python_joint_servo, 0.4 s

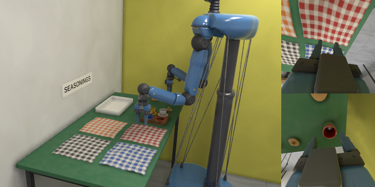R joints 27 -8 115 0 -107 -28, 348 -352 898, 0 1 -100, 1 -100 -1, 78. L joints 34 1 109 0 -111 -124, 376 416 922, 1 0 -100, -100 0 -1, 40. Torso joints 764. Base. Camera -34 1864 1614, 27 -91 -31, -95 -29 4
right.servo_j([0.476, -0.142, 2.011, 0.008, -1.869, -0.482])
right.gripper.move(0.078)
left.servo_j([0.600, 0.026, 1.911, 0.004, -1.932, -2.168])
left.gripper.move(0.040)
torso.move(0.764)
base.move(0.000, 0.000, 0.000)

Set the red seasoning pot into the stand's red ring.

right.servo_j([0.487, -0.137, 1.967, 0.002, -1.830, -0.495])
left.servo_j([0.598, 0.026, 1.911, 0.003, -1.932, -2.167])
